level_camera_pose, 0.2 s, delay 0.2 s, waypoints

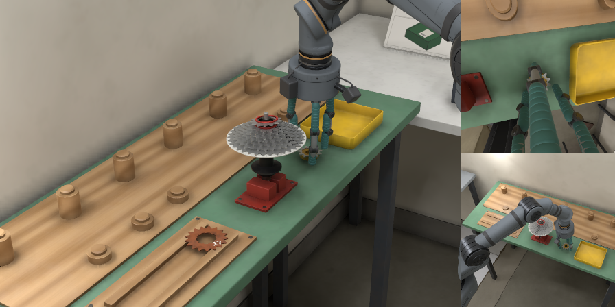R 141 757 1394, -2 100 10, -4 -10 99, 59. Base. Camera 775, -1 48 88, 100 3 0
R535689599498600510496490599059 B500500500

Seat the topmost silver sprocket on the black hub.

R535687599 B500499500
